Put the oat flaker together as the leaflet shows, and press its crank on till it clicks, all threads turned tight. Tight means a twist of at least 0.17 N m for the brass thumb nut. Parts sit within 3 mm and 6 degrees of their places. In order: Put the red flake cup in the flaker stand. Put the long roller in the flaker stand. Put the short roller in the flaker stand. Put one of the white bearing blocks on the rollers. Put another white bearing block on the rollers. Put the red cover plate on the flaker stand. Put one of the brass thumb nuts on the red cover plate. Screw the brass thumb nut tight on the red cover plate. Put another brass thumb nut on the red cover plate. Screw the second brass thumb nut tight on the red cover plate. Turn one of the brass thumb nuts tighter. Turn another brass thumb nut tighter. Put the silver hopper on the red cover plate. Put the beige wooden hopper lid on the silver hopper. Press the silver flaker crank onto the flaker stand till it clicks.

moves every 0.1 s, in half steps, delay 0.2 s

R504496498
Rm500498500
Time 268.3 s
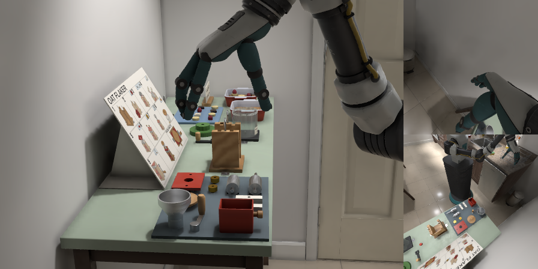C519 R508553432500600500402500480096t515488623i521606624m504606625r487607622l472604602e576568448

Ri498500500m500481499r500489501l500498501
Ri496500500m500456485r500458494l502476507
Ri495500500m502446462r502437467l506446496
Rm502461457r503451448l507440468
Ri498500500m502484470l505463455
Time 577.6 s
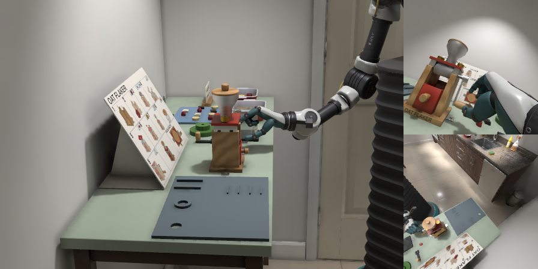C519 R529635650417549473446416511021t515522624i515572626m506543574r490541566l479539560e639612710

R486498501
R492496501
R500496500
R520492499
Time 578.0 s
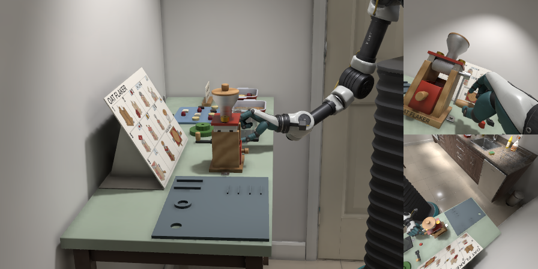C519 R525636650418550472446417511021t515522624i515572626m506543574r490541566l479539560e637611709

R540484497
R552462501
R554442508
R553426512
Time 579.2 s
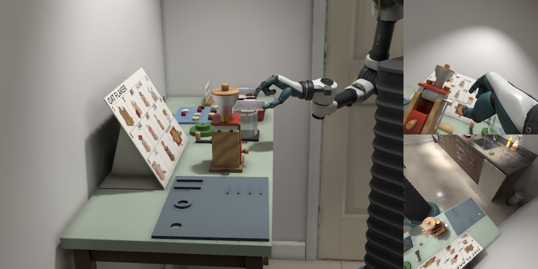C519 R546608656418550472446417511021t515522624i515572626m506543574r490541566l479539560e657612720

hold
hold
R490518494
R475542489
R464566484
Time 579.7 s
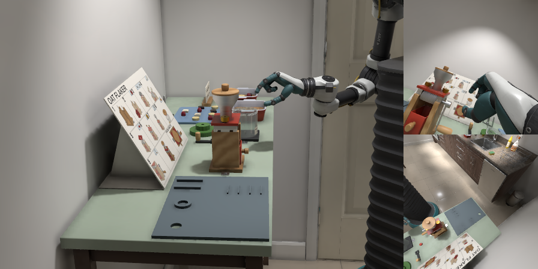C519 R547607656418550472446417511021t515522624i515572626m506543574r490541566l479539560e657612720

R458576482
R453582480
R453580480
R454568483
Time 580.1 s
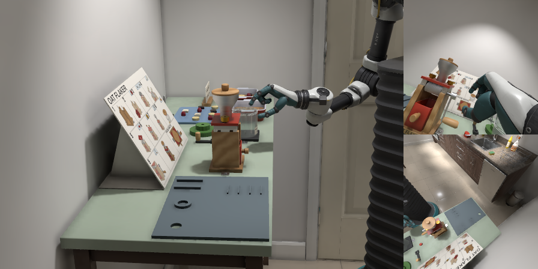C519 R541619653417549473446416511021t515522624i515572626m506543574r490541566l479539560e651612717

R455552487
R460530494
R470516498
R479504500
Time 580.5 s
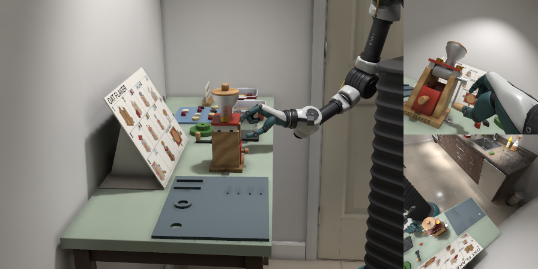C519 R530634650417549473446416511021t515522624i515572626m506543574r490541566l479539560e640612710

R483498501
R486496501
R486496501
hold
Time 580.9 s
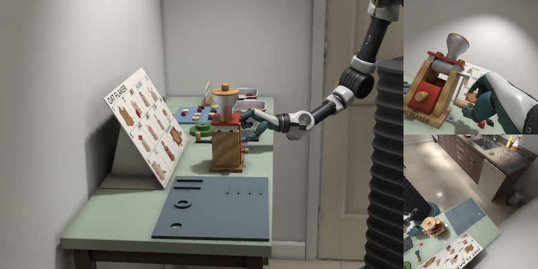C519 R526636650418550472446417511021t515522624i515572626m506543574r490541566l479539560e637611710

hold
hold
hold
hold
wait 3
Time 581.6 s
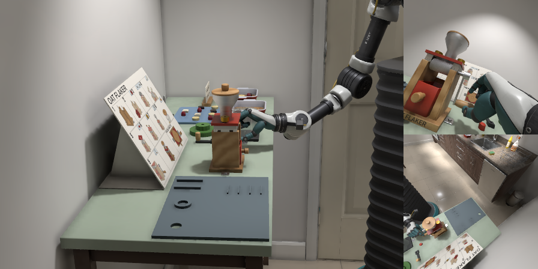C519 R524635651418550473446417511021t515522624i515572626m506543574r490541566l479539560e635611709

R506496500
R508496499
R510498498
R508498497
R508498497
R510496498
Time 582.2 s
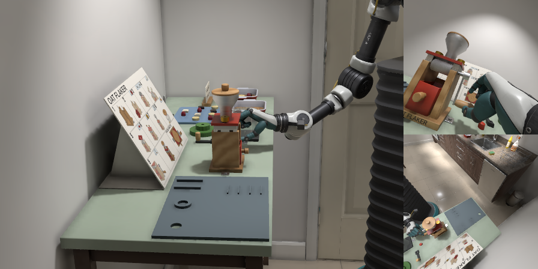C519 R525636651418550473446417511021t515522624i515572626m506543574r490541566l479539560e636611710

R510496498
R507496498
hold
R504498498
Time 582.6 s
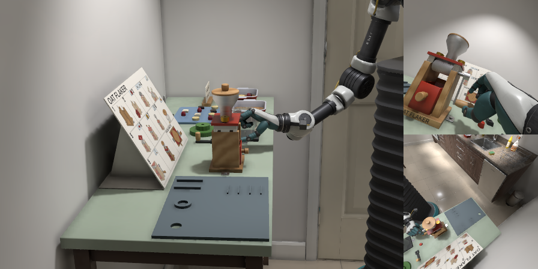C519 R526635650418550473446417511021t515522624i515572626m506543574r490541566l479539560e638612710

hold
hold
hold
R518490500
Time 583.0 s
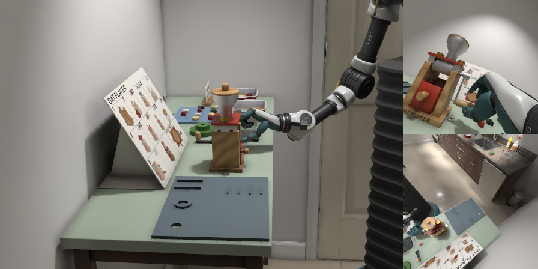C519 R527636650418550473446417511021t515522624i515572626m506543574r490541566l479539560e638612710

R537480500
R550460504
R550438509
R549424514
R546420514
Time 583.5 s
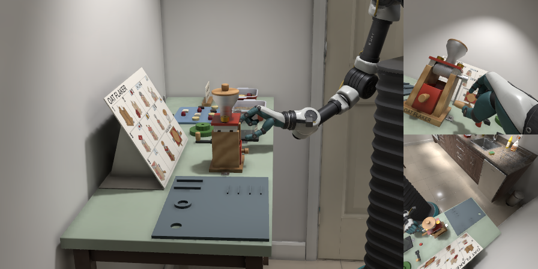C519 R532632651418550473446417511021t515522624i515572626m506543574r490541566l479539560e643612712

R543420514
R541422514
R535434512
R526450507
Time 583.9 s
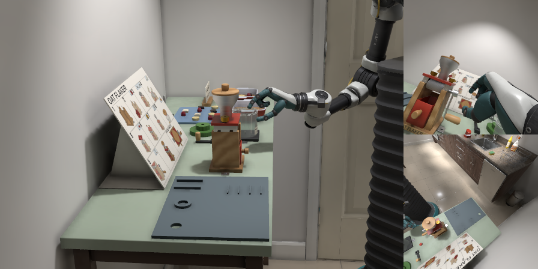C519 R541617654418550472446417511021t515522624i515572626m506543574r490541566l479539560e652612718

R514472502
hold
hold
hold
